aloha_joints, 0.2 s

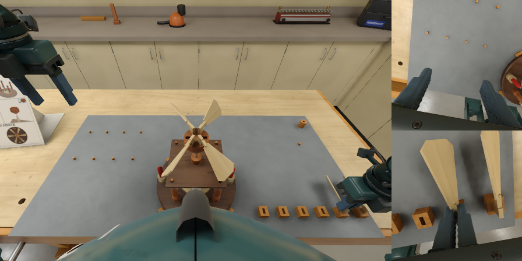R joints 97 98 -122 126 -105 73 -150, 269 -412 45, -3 1 -100, -1 -100 -1, 5. L joints 104 65 -84 104 -79 107 -140, 425 328 290, 0 0 -100, -1 -100 0, 70. Torso joints 475. Base. Head 0 47. Camera 109 0 522, 68 0 -73, 0 -100 0
[1.822, 1.128, -1.473, 1.809, -1.384, 1.862, -2.437, 0.63, 1.701, 1.719, -2.127, 2.195, -1.825, 1.266, -2.613, 0.05, 0.475, 0.000, 0.000, 0.000, -0.001, 0.821]

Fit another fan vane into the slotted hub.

[1.822, 1.128, -1.473, 1.809, -1.384, 1.862, -2.436, 0.63, 1.704, 1.724, -2.118, 2.200, -1.819, 1.278, -2.616, 0.00, 0.475, 0.000, 0.000, 0.000, 0.000, 0.821]
